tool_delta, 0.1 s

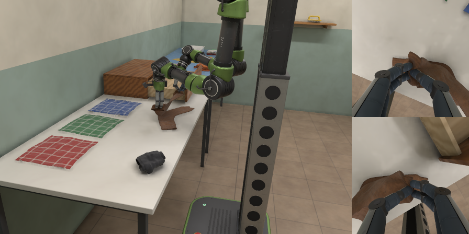R 40 526 1768, 0 100 0, 72 0 69, 0, tips 0 -4 140, 12 8 144, -12 8 144. L -76 524 1481, -1 100 0, -18 0 98, 0, tips 0 7 146, 12 -4 146, -12 -6 147. Base. Camera 642, 1 37 93, 100 -3 0

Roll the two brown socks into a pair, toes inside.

R494504519500500500500t500519489i500482491m500483492 L493496520500500500500t500467478i500524486m500526485 B500500500
